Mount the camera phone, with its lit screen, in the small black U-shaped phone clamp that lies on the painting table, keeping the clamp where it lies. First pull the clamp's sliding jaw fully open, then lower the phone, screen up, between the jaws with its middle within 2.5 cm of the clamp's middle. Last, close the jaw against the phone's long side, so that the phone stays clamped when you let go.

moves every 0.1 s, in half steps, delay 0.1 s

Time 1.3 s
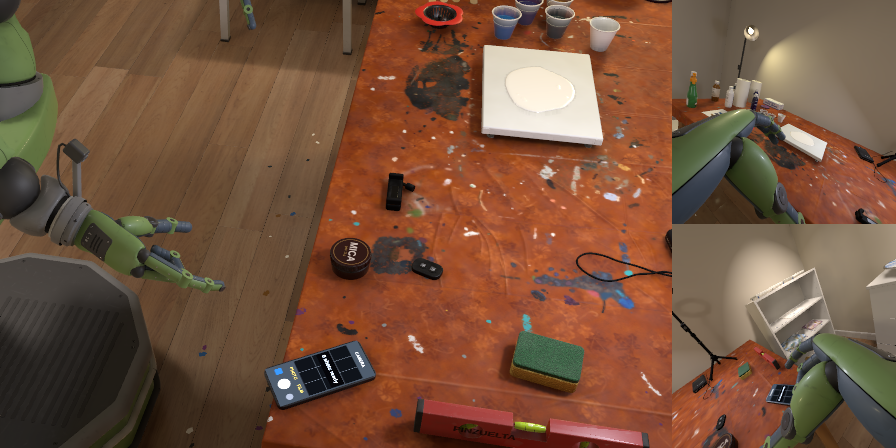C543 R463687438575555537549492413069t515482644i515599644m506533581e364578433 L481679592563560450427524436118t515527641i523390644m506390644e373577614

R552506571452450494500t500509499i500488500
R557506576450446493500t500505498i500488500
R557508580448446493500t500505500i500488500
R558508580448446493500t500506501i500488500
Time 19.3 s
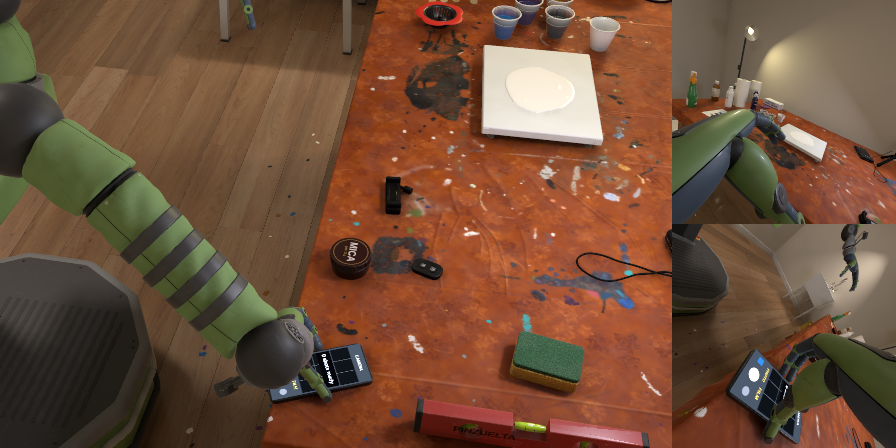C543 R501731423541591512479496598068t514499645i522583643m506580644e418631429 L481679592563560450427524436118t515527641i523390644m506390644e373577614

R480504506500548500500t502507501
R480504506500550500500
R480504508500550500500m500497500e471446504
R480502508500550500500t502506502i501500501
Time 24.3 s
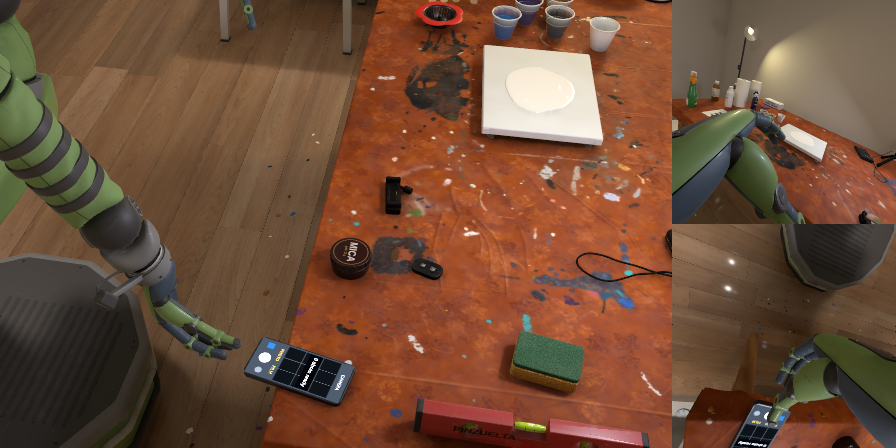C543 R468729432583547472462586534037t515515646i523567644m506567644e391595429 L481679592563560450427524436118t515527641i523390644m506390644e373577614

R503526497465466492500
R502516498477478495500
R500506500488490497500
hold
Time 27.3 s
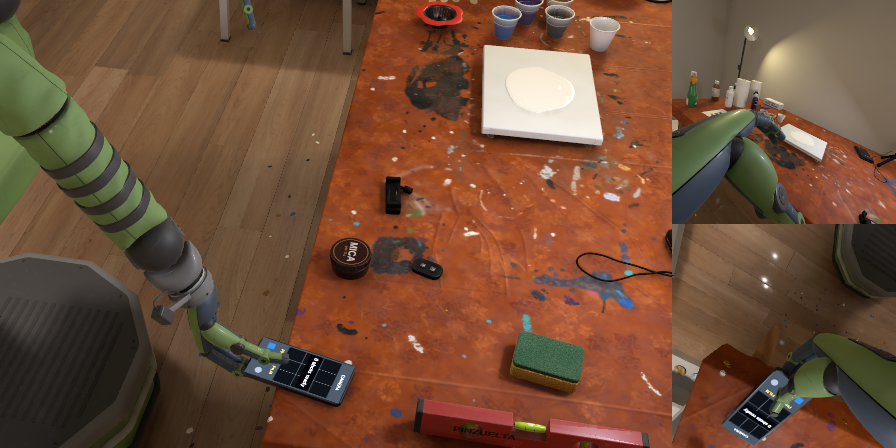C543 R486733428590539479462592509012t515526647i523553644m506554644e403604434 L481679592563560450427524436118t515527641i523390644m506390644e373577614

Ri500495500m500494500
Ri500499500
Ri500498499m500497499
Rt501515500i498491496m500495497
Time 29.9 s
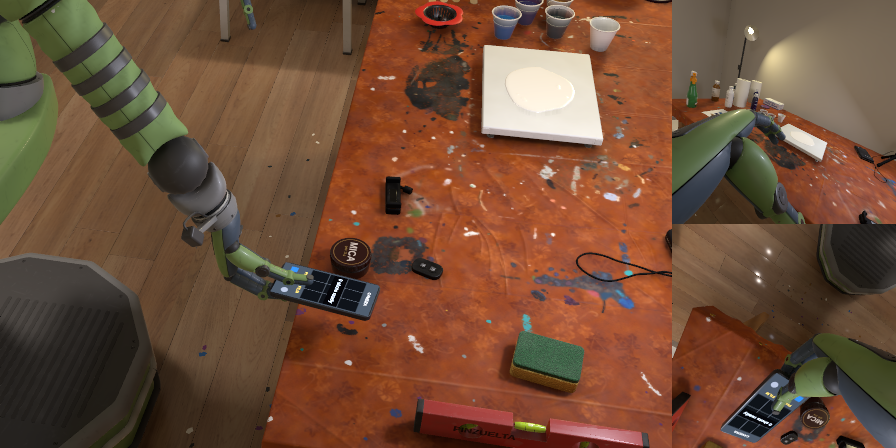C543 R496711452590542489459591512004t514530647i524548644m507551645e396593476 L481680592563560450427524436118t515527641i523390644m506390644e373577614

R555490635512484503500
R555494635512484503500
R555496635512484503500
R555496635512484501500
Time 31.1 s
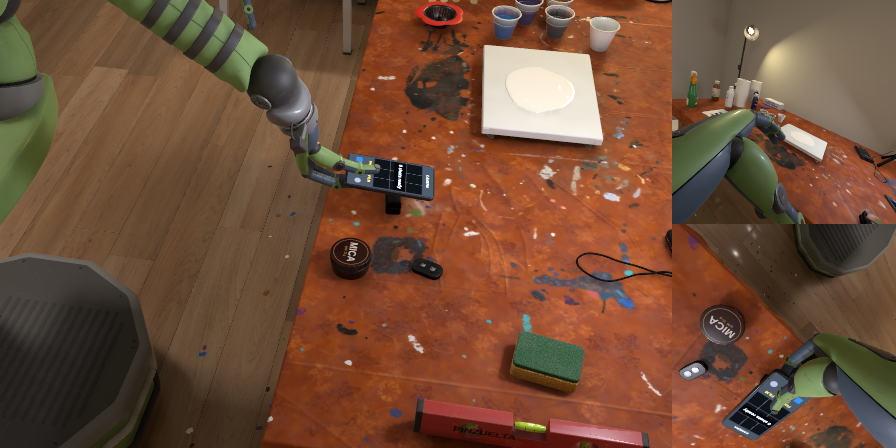C543 R522710512588545516453586517004t515530647i524548644m507550644e404613504 L481680592563560450427524436118t515527641i523390644m506390644e373577614

R522498558
R511498533
hold
hold
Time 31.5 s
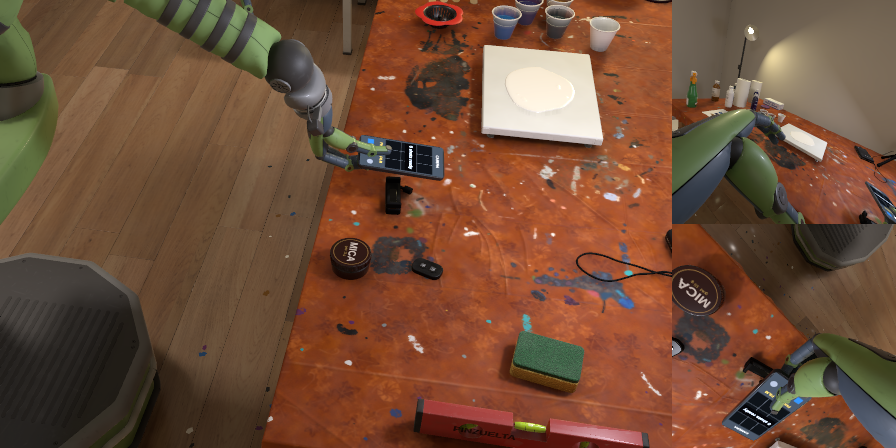C543 R526710521588545518453586517004t515530647i524548644m507550644e405617508 L481680592563560450427524436118t515527641i523390644m506390644e373577614

hold
R498512500504500499500
R498526502509502498500
R496544501513502497500
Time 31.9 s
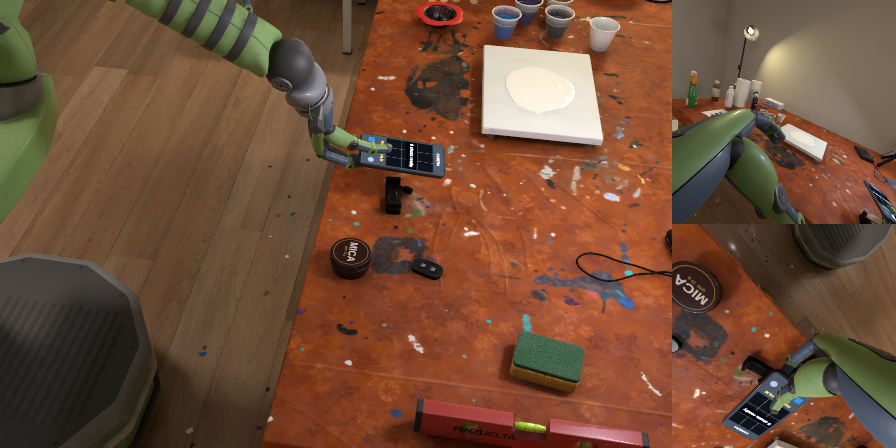C543 R526710522588544518453586518004t515530647i524548644m507550644e406618507 L481680592563560450427524436118t515527641i523390644m506390644e373577614

R495554503515502495500
R493558503515502495500
R494556501515502497500
R496548501
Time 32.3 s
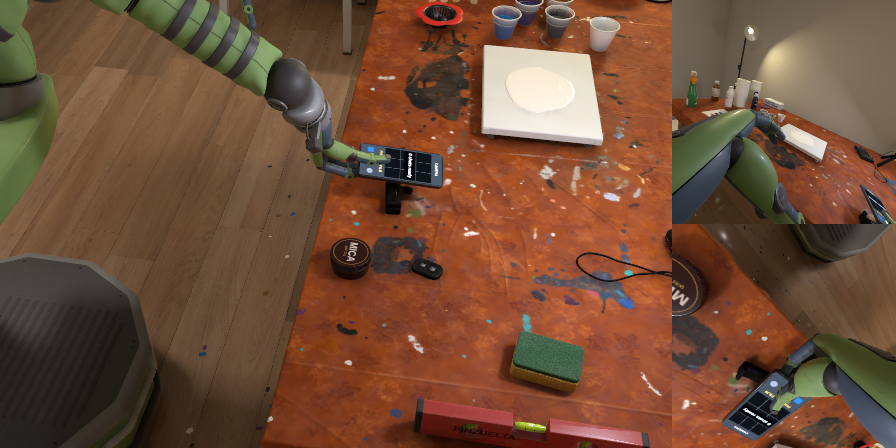C543 R526718522589541520455586525004t515530647i524548644m507550644e410619502 L481680592563560450427524436118t515527641i523390644m506390644e373577614

R497538497504500499500
R497530495498500500500
R496520491494498499500
R496514489490498500500
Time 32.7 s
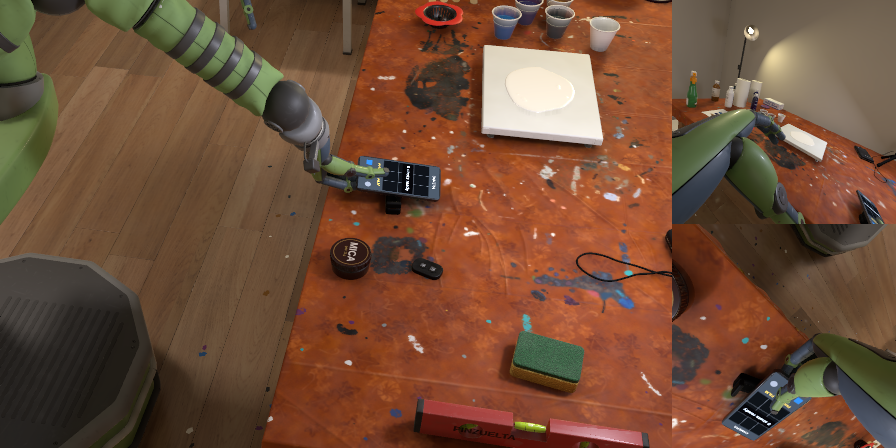C543 R525724522589540521455585527004t515530647i524548644m507550644e412621500 L481680592563560450427524436118t515527641i523390644m506390644e373577614

R497506487488498499500
R498502489
hold
hold
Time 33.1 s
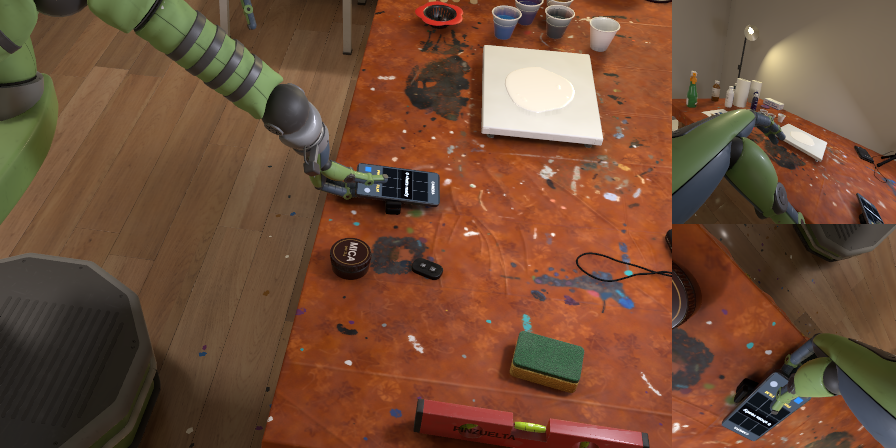C543 R525726521589542520455586522004t515530647i524548644m507550644e411623503 L481680592563560450427524436118t515527641i523390644m506390644e373577614

hold
hold
R500496498499500504500t506531496i495482491m499488494
R502496498498500510500t502510499i498494497m499496498
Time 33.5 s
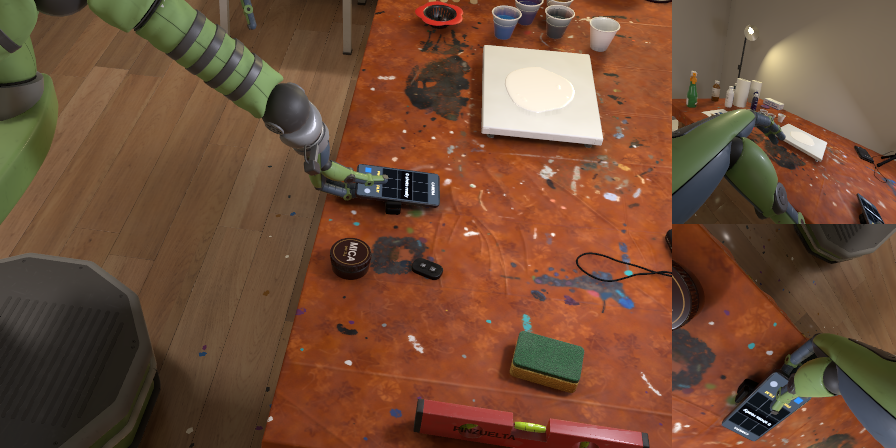C543 R525726521589542519455586522004t515529647i524548644m507550644e411623503 L481680592563560450427524436118t515527641i523390644m506390644e373577614

R504494501497500514500t500499500i500501500m500501500
R502492500497500516500t500499500i500501500
R502490500497500516500t500499501i500502500m500501500
R498492500495500513500t500501500i500500499m500500499
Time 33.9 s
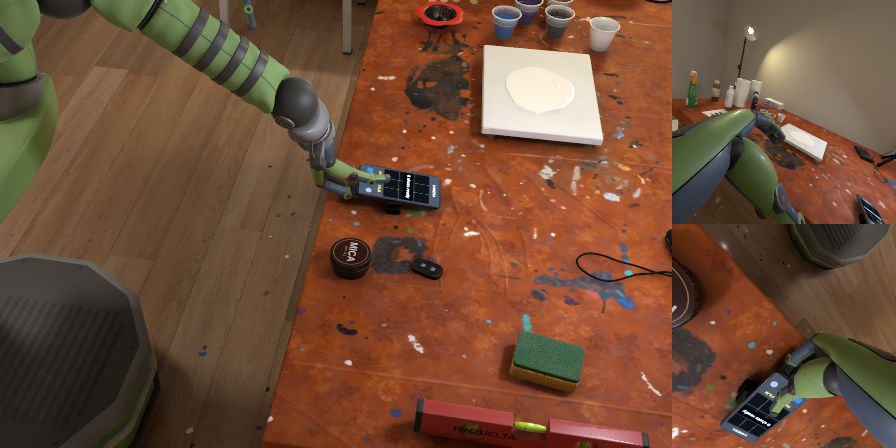C543 R526726521585549519448583520010t515527648i524551645m507552645e411626506 L481680592563560450427524436118t515527641i523390644m506390644e373577614

R490494498t501497500i500503499m500503499
R478496495t501489499i500512499m500513498
R461496490t500488499i499513500m499511499
R450492485t500494499i499508500m499506500
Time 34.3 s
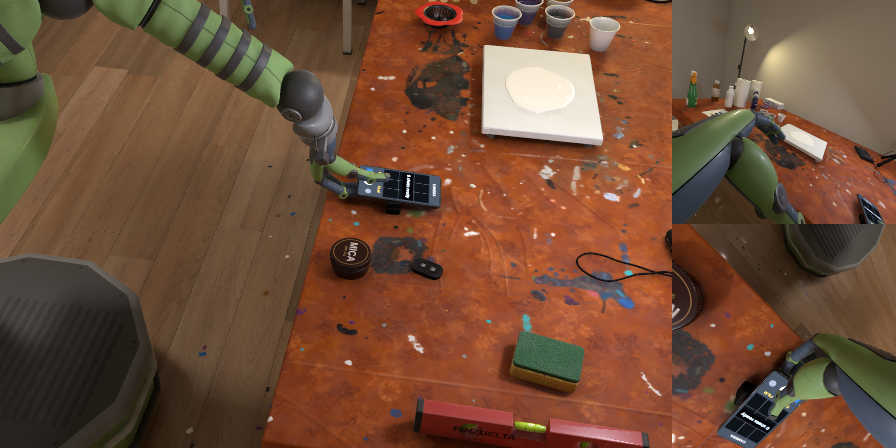C543 R524726520583552518445581519029t515518647i524561644m507561643e410625507 L481680592563560450427524436118t515527641i523390644m506390644e373577614

R438490485502502500500t500501500
R434484484504504501500t500498500i500504500m500506501
R438468485509508504500t500491499i500510500m500511500
R446450486515514507500t500498500i500503500m500503500
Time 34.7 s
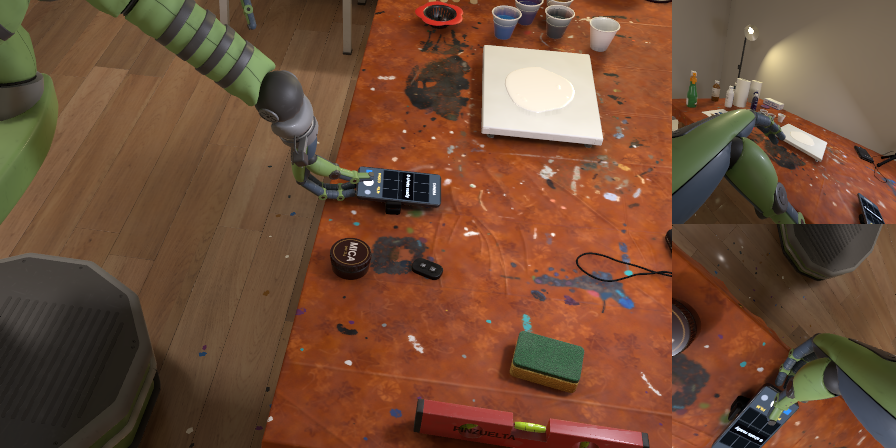C543 R516724518583552517445581521035t515516647i523565644m506566644e407619507 L481680592563560450427524436118t515527641i523390644m506390644e373577614

R459434491522524511500t500495499i500505500m500504499
R473428492532534515500t500492499i500508500m500508500
R490436492539544521500t500485498i500514500m500514500
R500450490546550522500t500482497i500516500m500517500
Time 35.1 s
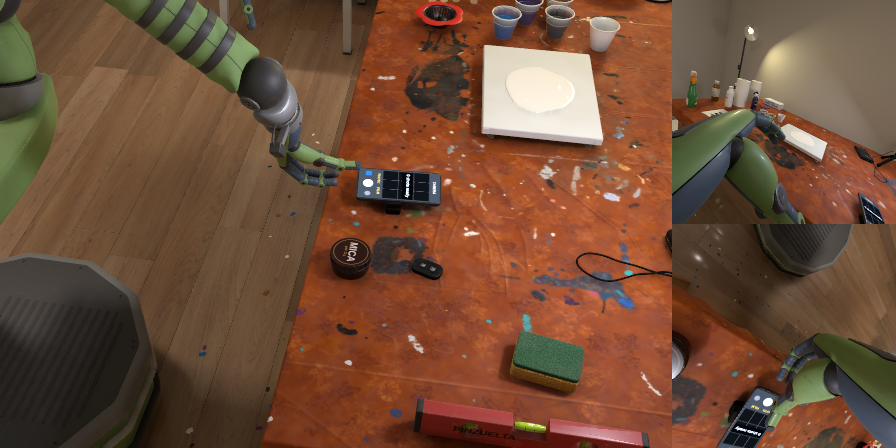C543 R510714517582556513445573540059t515504646i523578644m506578644e402609503 L481680592563560450427524436118t515527641i523390644m506390644e373577614

R508468490550556525500t500486497i500514500m500514500
R513480488554558526500
R515490487556560526500t500496499
R517492485556560526500
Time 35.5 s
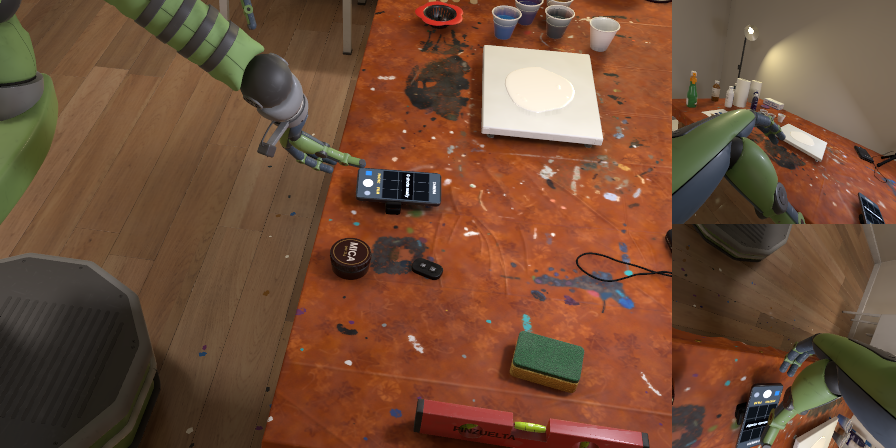C543 R511711515578562505451555568085t515492643i523591644m506592644e403607498 L481680592563560450427524436118t515527641i523390644m506390644e373577614

R517494485556560526500
R518496483556560526500
R517496485555560528500
R520496482553560528500t500497500i500502500m500502500
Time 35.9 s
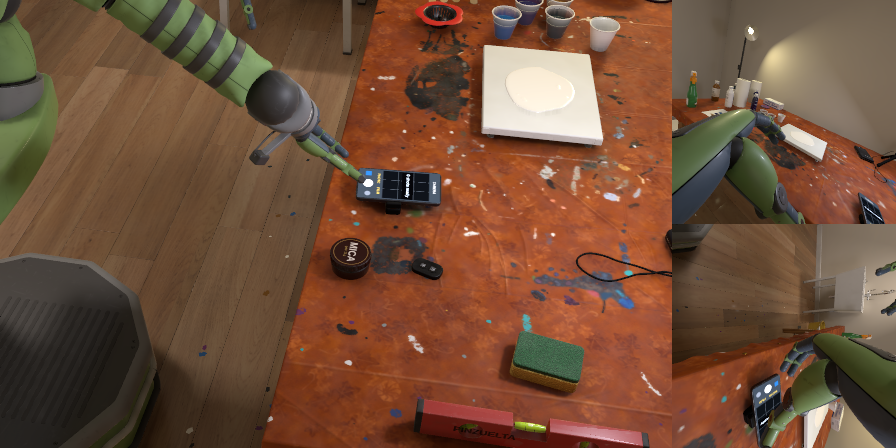C543 R513711513569573501475522594087t515490643i523592644m506592644e407608489 L481680592563560450427524436118t515527641i523390644m506390644e373577614

R521496480552562532500t500494502i500508500m500508500
R523498476550562535500t500488500i500513500m500513500
R524500474547560539500t500484497i500516500m500516500
R527502471544560542500
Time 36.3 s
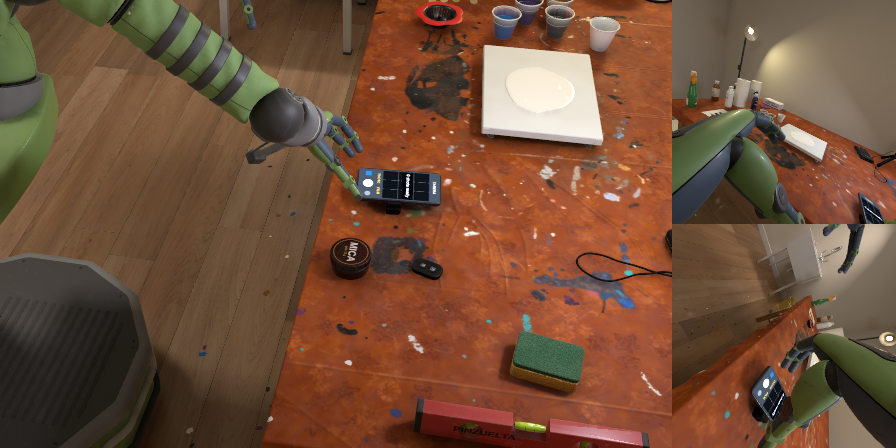C543 R516712510557582501501498600106t515482644i523603644m506603644e409609485 L481680592563560450427524436118t515527641i523390644m506390644e373577614

R527504469542560544500
R527506469541560546500
R528508467541560546500
R526508467541560546500
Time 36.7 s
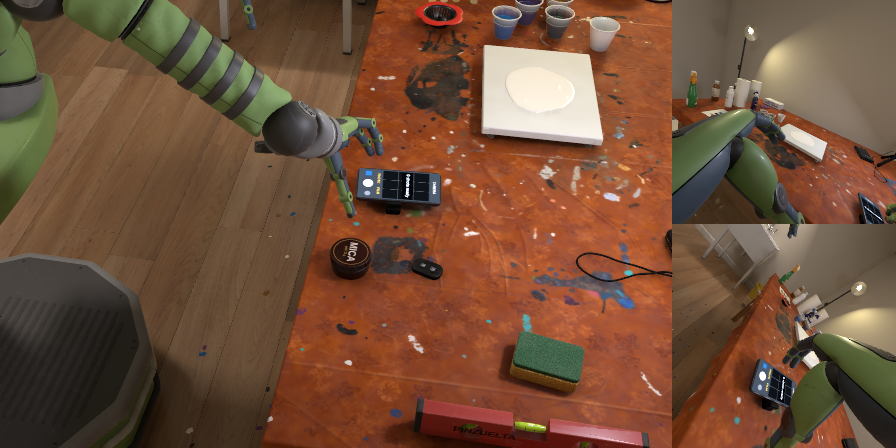C543 R519713506539592506534480592118t515472641i523610644m506611644e413612481 L481680592563560450427524436118t515527641i523390644m506390644e373577614

R525506469538556541500
R520506472533548536500
R514504481523534525500
R507500487
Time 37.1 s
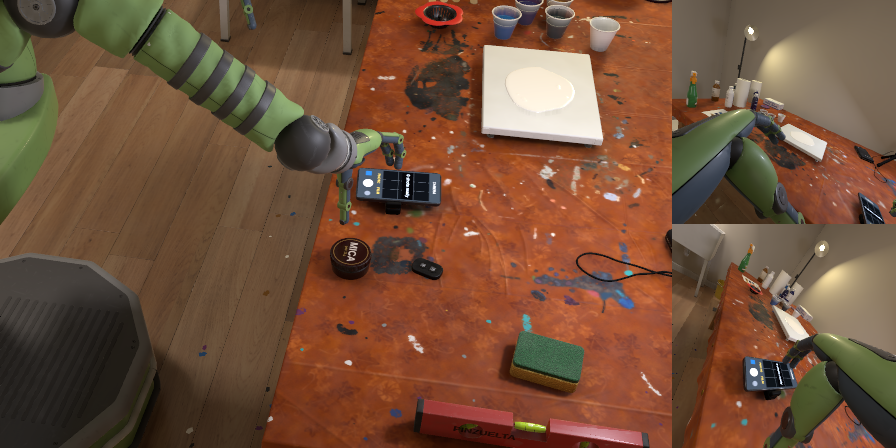C543 R522715502521596516563474574118t515472641i523610644m506611644e416617479 L481680592563560450427524436118t515527641i523390644m506390644e373577614

hold
hold
hold
hold
Rt501500500
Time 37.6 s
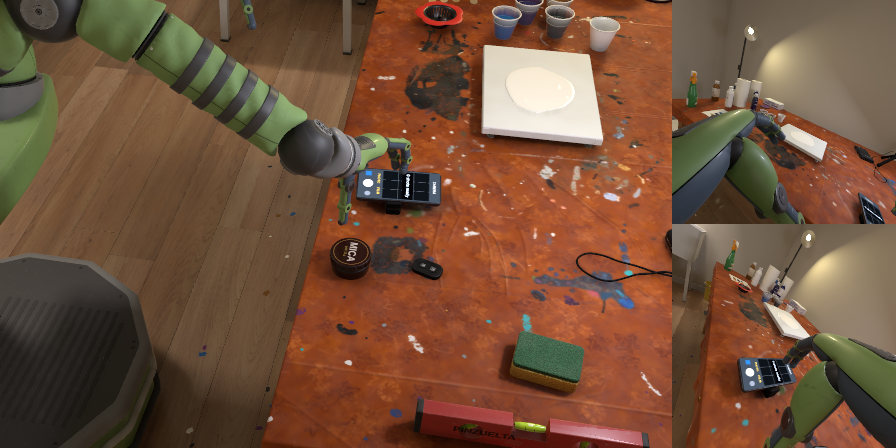C543 R522715501518597518568474569118t515472641i523610644m506611644e417618478 L481680592563560450427524436118t515527641i523390644m506390644e373577614

Rt514515505i500509497m500504500
Rt554545501i501520493m499516499
Rt572583480i503539480m499539493
Rt550608454i503533480m498549482
Rt499603445i502527478m499538481
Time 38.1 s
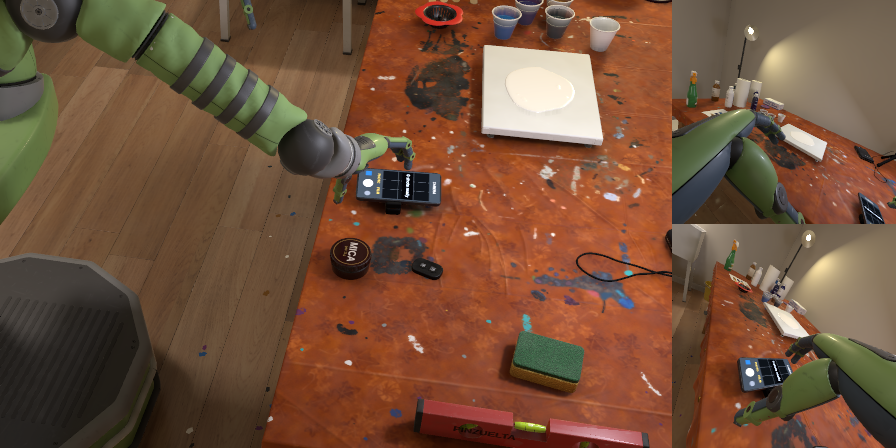C543 R522715501518597518568474569102t571516641i525634635m506631643e417618478 L481680592563560450427524436118t515527641i523390644m506390644e373577614

Rt475564464m499522484
Rm500506494
Rt487506501i501497503m500493506
Rt491493511i502488512m500432528
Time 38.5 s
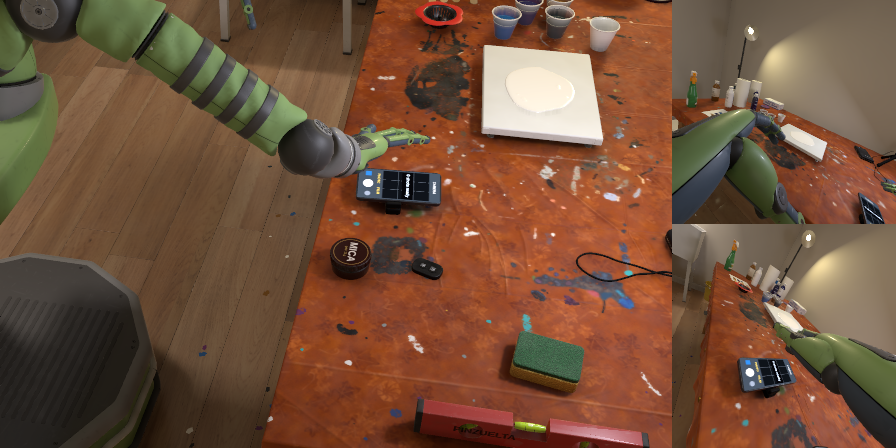C543 R522715501518597518568474569033t569618587i527661614m504670623e417618478 L481680592563560450427524436118t515527641i523390644m506390644e373577614

Rt485484518i503471523m500373497
Rt476478517i502466523m501378442
Rt477484509i501475515m503434425
Ri500487507
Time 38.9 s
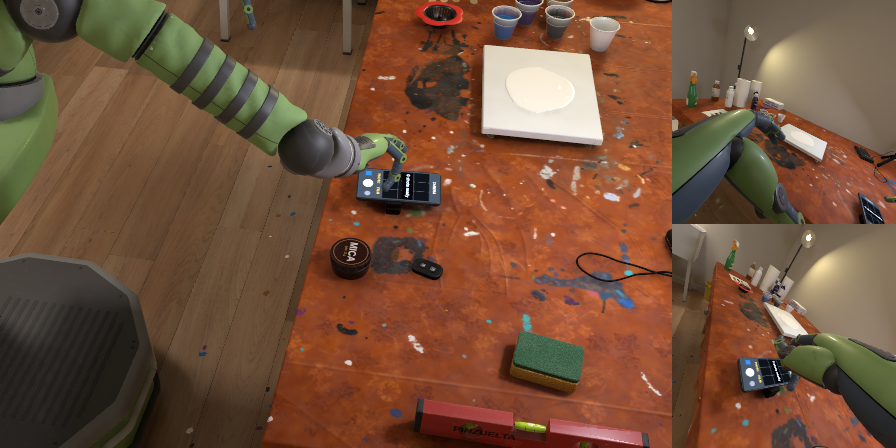C543 R522715501518597518568474569000t547600606i530628639m506532600e417618478 L481680592563560450427524436118t515527641i523390644m506390644e373577614

Rt495494501i500494503
Rt497495502m500501492
R498502500t497497502m500502494
R497518503t498499501
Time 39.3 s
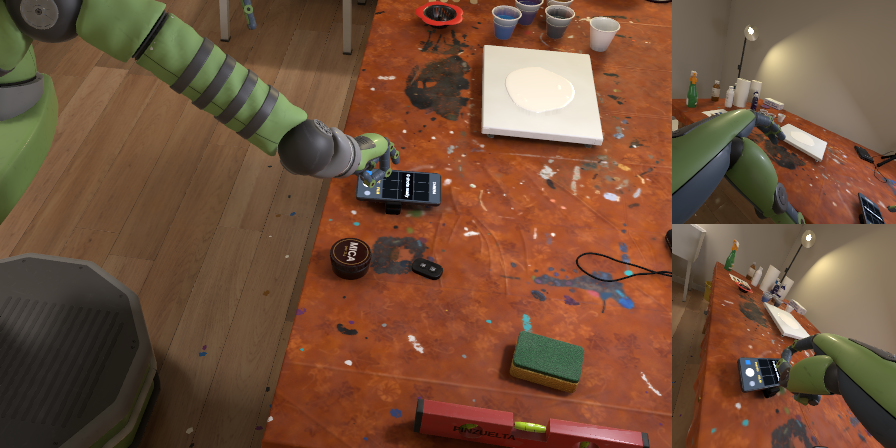C543 R522715501518597518568474569000t536592608i530619644m505529570e417618478 L481680592563560450427524436118t515527641i523390644m506390644e373577614

R498538508
R497558512
R497570514
R498568510e521544509
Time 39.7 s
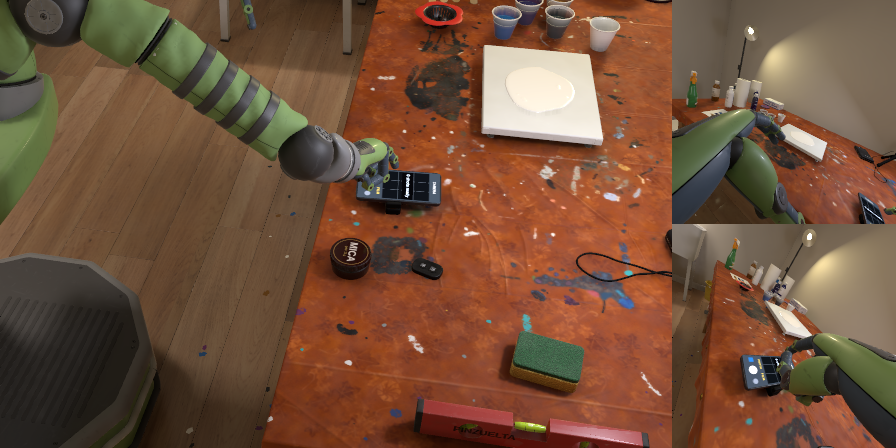C543 R522721503518597518568474569000t535591609i530619644m505530568e419622478 L481680592563560450427524436118t515527641i523390644m506390644e373577614

R498558508
R498546502
R497536497
R495530493
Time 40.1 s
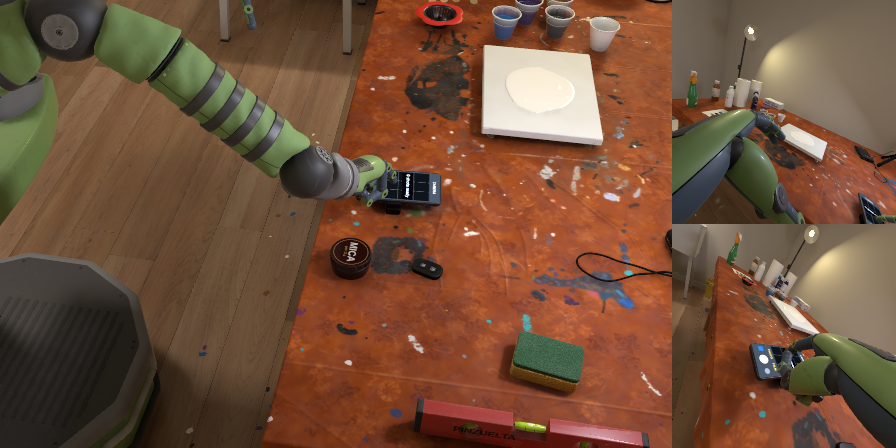C543 R522729504518597518568474569000t535591609i530620643m505530568e421626479 L481680592563560450427524436118t515527641i523390644m506390644e373577614

R494534490
R494538489
R492540488i499494502
R492544490i498492503
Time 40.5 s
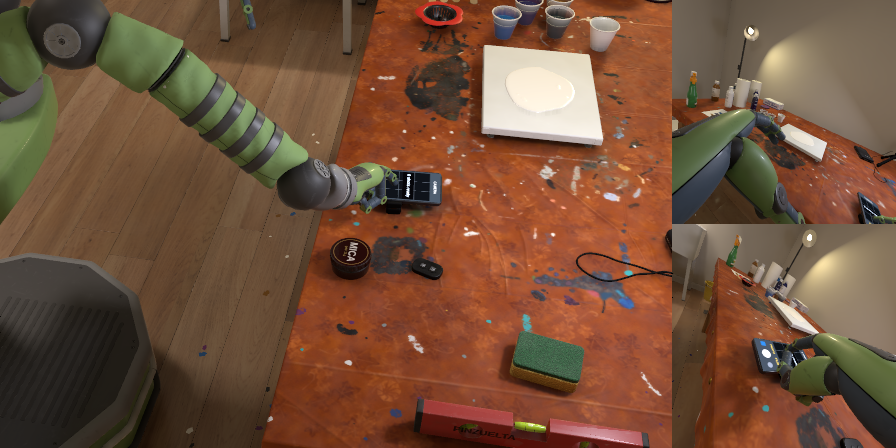C543 R522732503521596521567471568000t535591609i532627640m505530568e422628476 L480679592563560450427524436118t515527641i523390644m506390644e373577614

R492546490i497491504
R493542486i497489505
R491536484i496485507
R492532480i496482509
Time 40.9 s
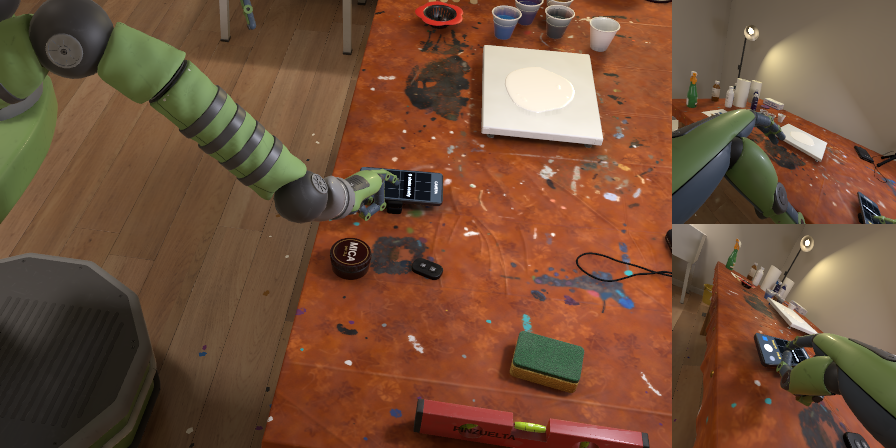C543 R522734502522595524566467568000t535591609i533634636m505530568e423629474 L480680592563560450427524436118t515527641i523390644m506390644e373577614

R491530476i495479510
R492528470i494476511
R493526468i493473512
R493526466i492470513
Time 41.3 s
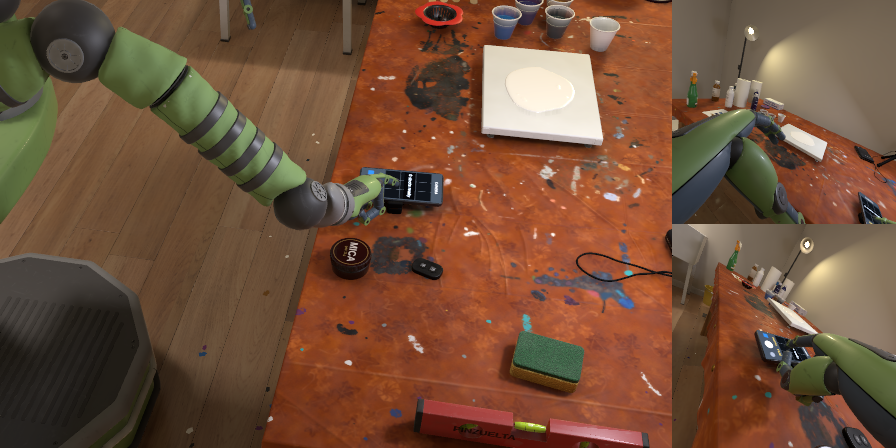C543 R522735500522594524566467568000t535591609i534637635m505530568e424630473 L481680593563560450427524436118t515527641i523390644m506390644e373577614

R491524465i492468513
R491524465i492465514
R491526467i493463514
Ri494464511
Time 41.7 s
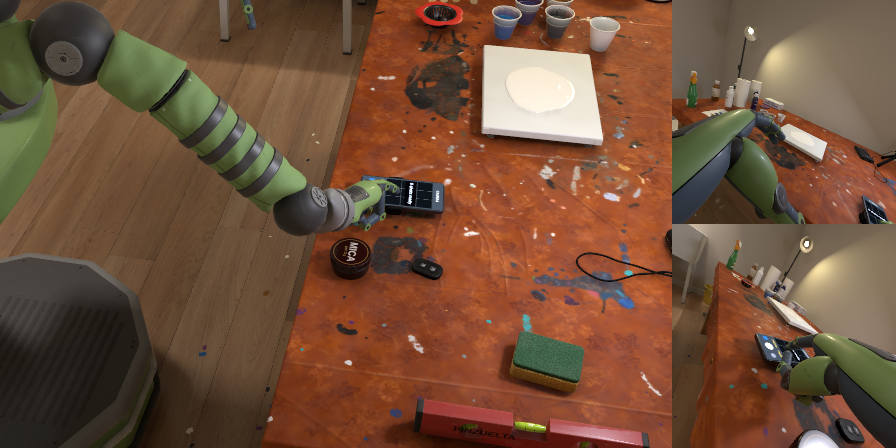C543 R522735497522595523566468568000t535591609i530632638m505530568e424630472 L481680592563560450427524436118t515527641i523390644m506390644e373577614

R492526482i495463511
Ri495462510
Ri495462510
Ri495461510
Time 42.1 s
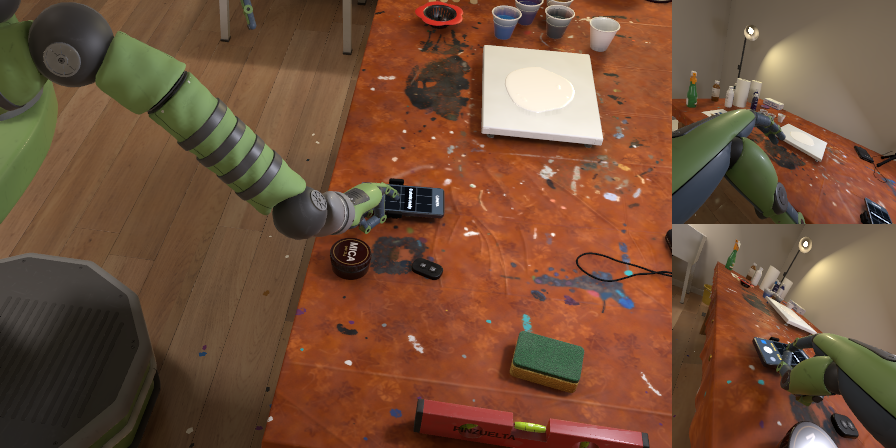C543 R522734495523594524566467568000t535591609i529627640m505530568e424629471 L481680592563560450427524436118t515527641i523390644m506390644e373577614

Ri495461509
Ri495460509
R489532494
R488532499i496461509
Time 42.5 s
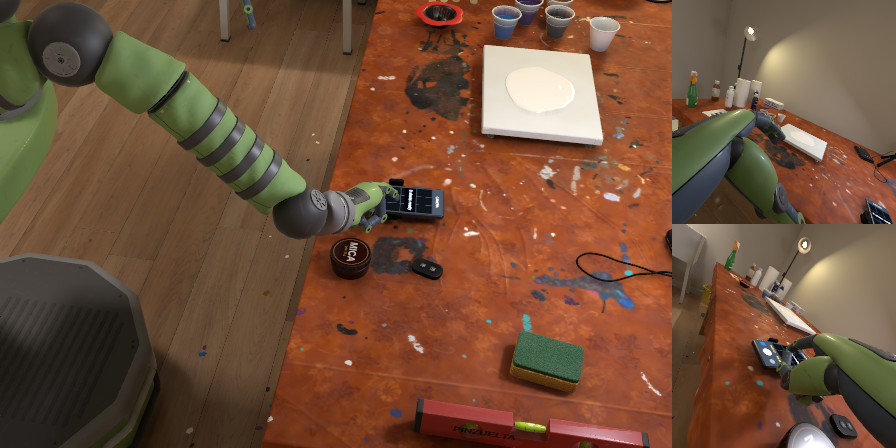C543 R522734495523594524566467567000t535591609i529624641m505530568e424629471 L480680592563560450427524436118t515527641i523390644m506390644e373577614

R489532506
R489534512
R488534516i497461508
R488536518
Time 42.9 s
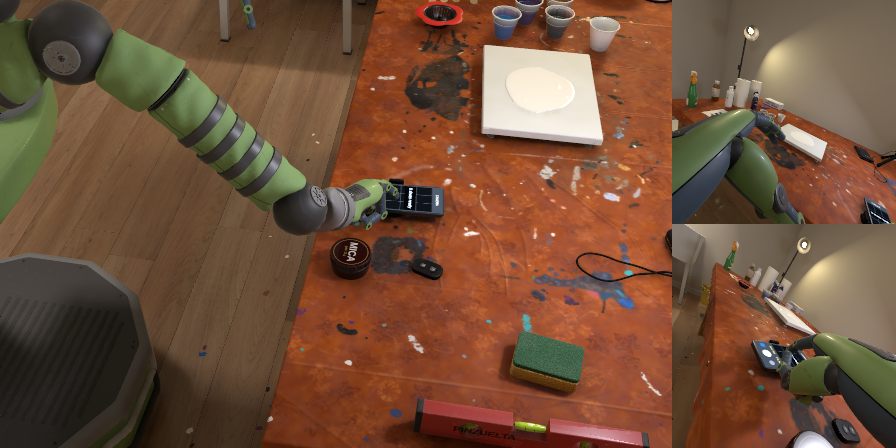C543 R523733498523594524566466567000t535591609i529622642m505530568e423629472 L480679592563560450427524436118t515527641i523390644m506390644e373577614

R488536518
R488534516i497462508
R490526518
R494516519i499466507
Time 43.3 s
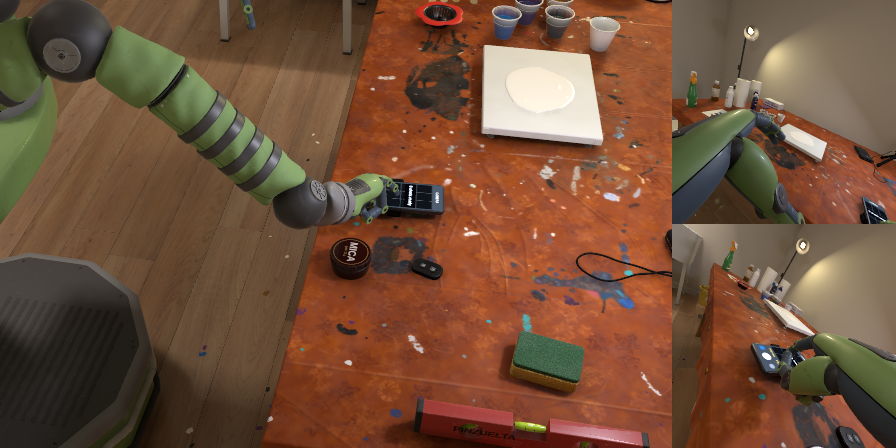C543 R523732500524594525567466566000t535591609i526616644m505530568e423629473 L480679592563560450427524436118t515527641i523390644m506390644e373577613

R499508524
R502500527i501472505
R502494527i502473504 L498498498
R501488525 L498498498
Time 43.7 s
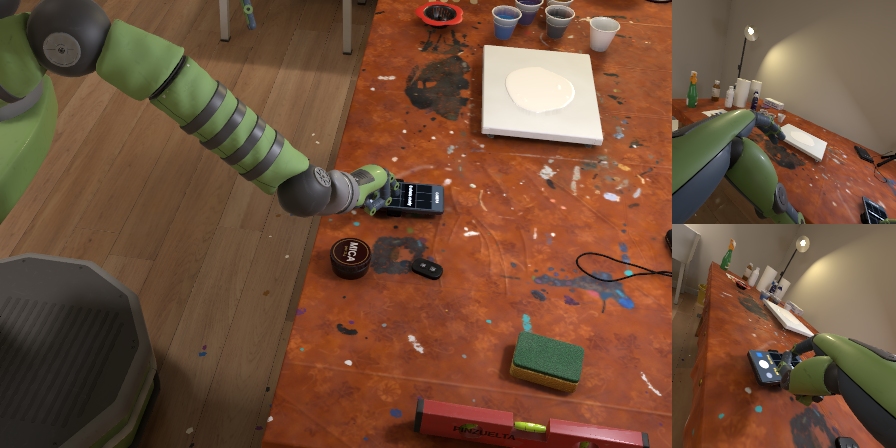C543 R525730503522595523568468566000t535591609i525602649m505530568e422628475 L481680592563560450427524436118t515527641i523390644m506390644e373577614

R494476517i503483502
R489462506i503488501
R476442497i504493500
R464422486i504502500e465434511 L496496499
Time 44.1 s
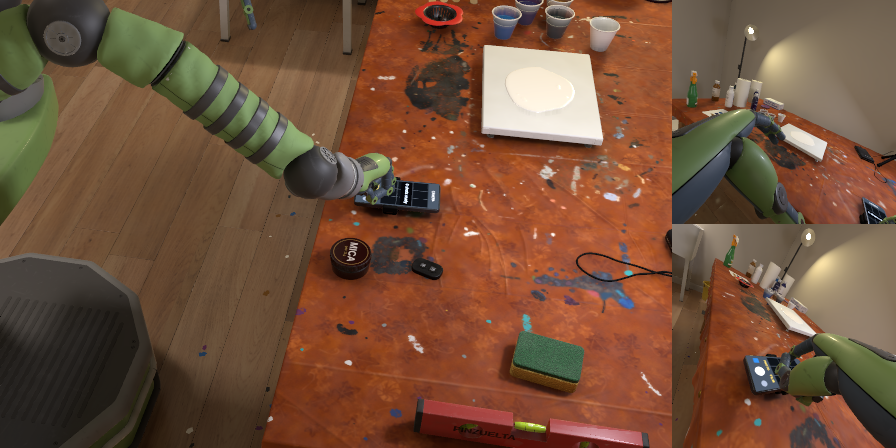C543 R524726505519596519568473568000t536589611i527593650m505530568e421625478 L481680592563560450427523436118t515527641i523390644m506390644e373577614

R445414478t499502497i502514498
R430412473i501516497 L498498500
R416414470i501514497
R411416467t499501499i501512496
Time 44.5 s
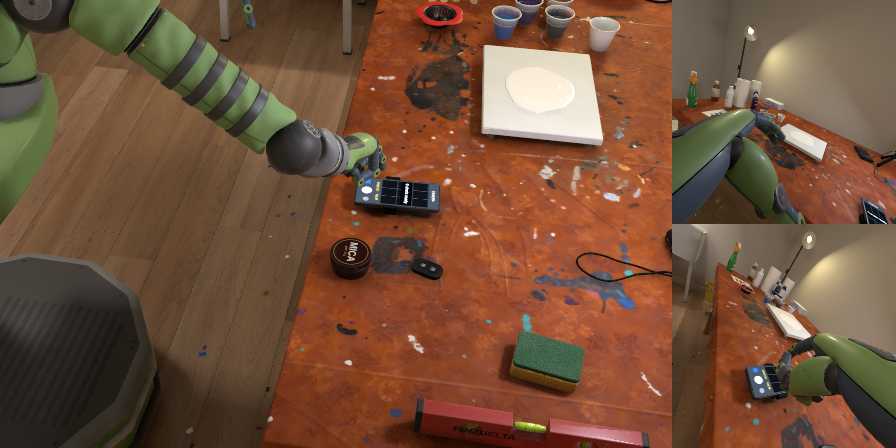C543 R515713502519596518568474569000t535590609i529611647m505530568e413611478 L481679592563560450427524436118t515527641i523390644m506390644e373577614

R412424471i501508497
R422434473
R445454482
hold
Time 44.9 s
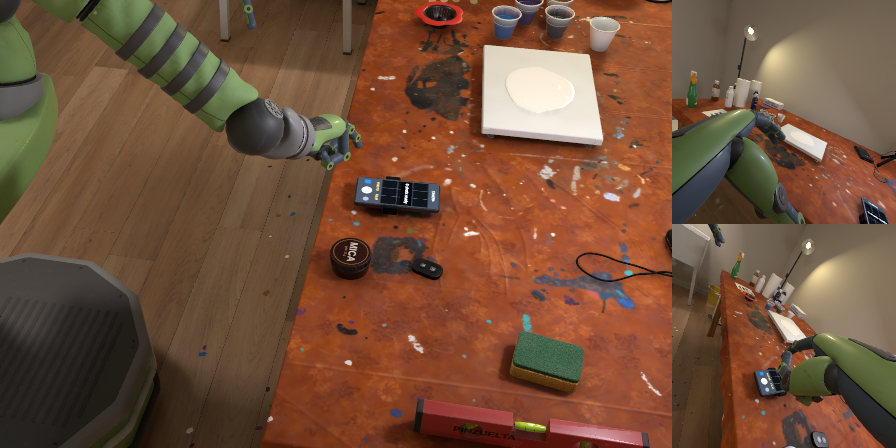C543 R504702498519596518568474569000t535591608i530618644m505530568e403599475 L481679592563560450427524436118t515527641i523390644m506390644e373577614

R485488495
hold
hold
hold
hold
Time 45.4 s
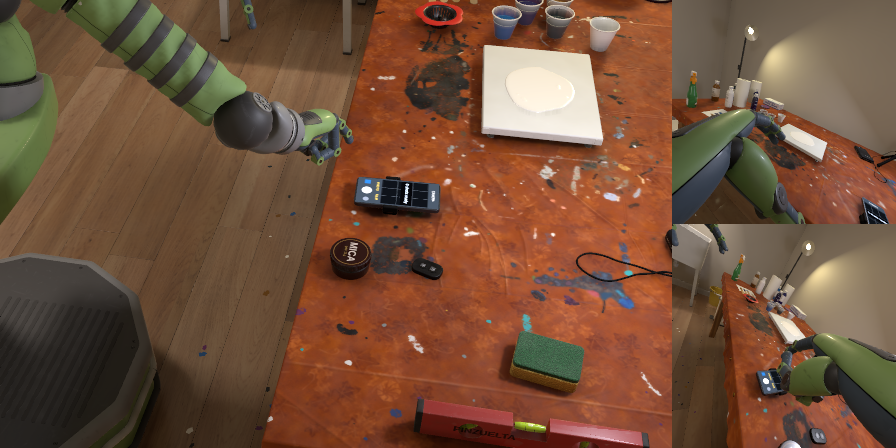C543 R502701497518597518568474569000t535591608i530618644m505530568e401597474 L481679592563560450427524436118t515527641i523390644m506390644e373577614

Rt500492510i499499500m500499505
Rt497465530i497496500m500500526
Rt488416538i495494500m500532563
Rt483403523i495494500m500566566
Rt484421502m501575542
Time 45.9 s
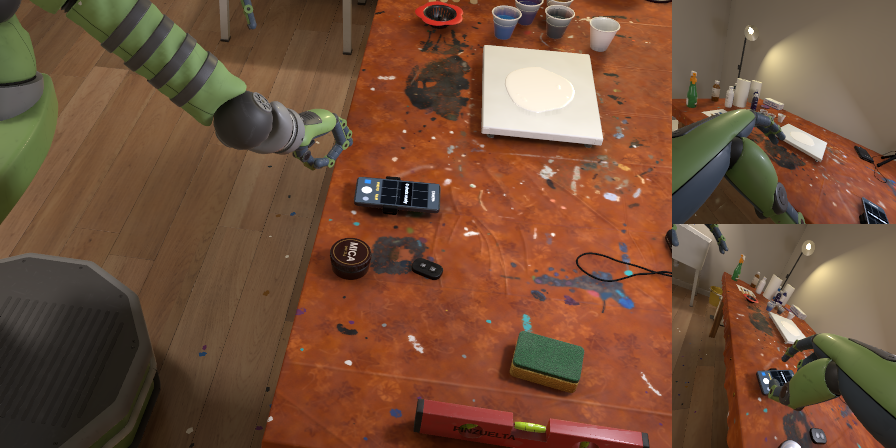C543 R502701497518597518568474569055t524515649i525612644m505558632e401597474 L481679592563560450427524436118t515527641i523390644m506390644e373577614

Rt491457492
Rm501522501
Rm500508500
hold
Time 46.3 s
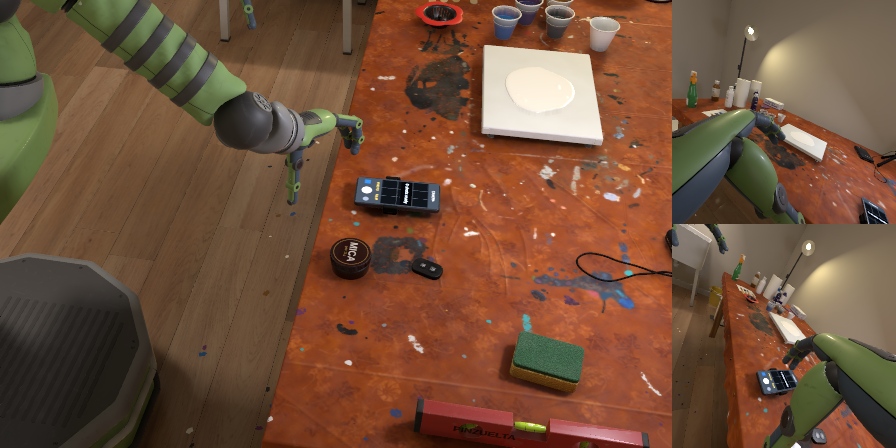C543 R502701497518597518568474569118t516473641i523611644m506609644e401597474 L481679592563560450427524436118t515527641i523390644m506390644e373577614

hold
hold
hold
hold
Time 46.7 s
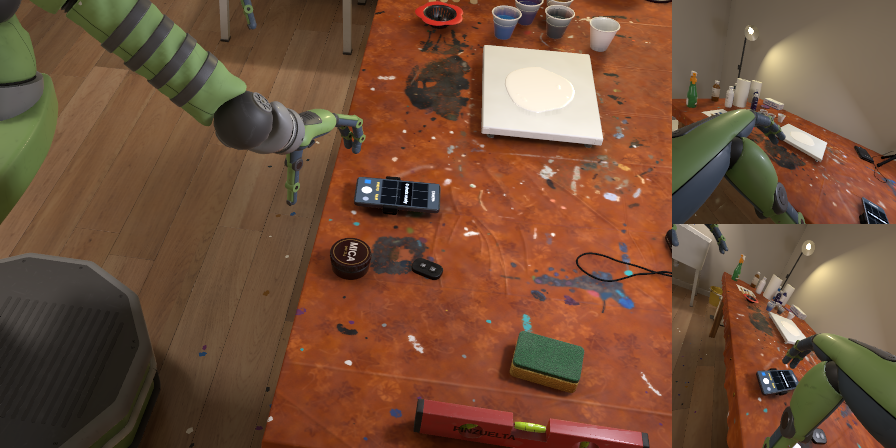C543 R502701497518597518568474569118t515472641i523611644m506610644e401597474 L481679592563560450427524436118t515527641i523390644m506390644e373577614

hold
hold
hold
hold
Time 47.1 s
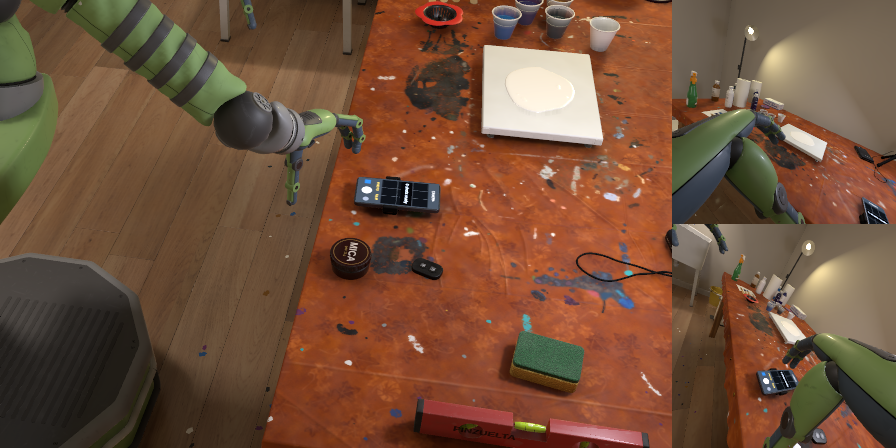C543 R502701498518597518568474569118t515472641i523611644m506610644e401597474 L481680592563560450427524436118t515527641i523390644m506390644e373577614

done
